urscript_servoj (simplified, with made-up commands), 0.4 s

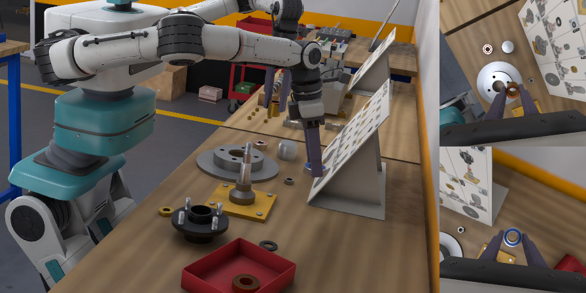R joints 110 13 -110 72 -76 70 38, 595 -45 141, 24 7 -97, 31 -95 0, 51. L joints 120 46 -106 105 -68 90 133, 432 210 193, 0 0 -100, 97 -23 0, 34. Torso joints 306. Base. Camera 733 -1310 625, -26 90 -35, 94 31 10
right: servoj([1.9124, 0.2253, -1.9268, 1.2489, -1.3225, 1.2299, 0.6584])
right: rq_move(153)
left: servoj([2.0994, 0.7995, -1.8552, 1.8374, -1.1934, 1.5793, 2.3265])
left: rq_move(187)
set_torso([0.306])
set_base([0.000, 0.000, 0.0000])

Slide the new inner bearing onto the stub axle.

right: servoj([2.0796, 0.3356, -1.8942, 1.6199, -1.2880, 1.2698, 0.8989])
right: rq_move(173)
left: servoj([2.1004, 0.8004, -1.8552, 1.8396, -1.1943, 1.5792, 2.3280])
left: rq_move(215)
set_base([0.000, 0.000, 0.0002])
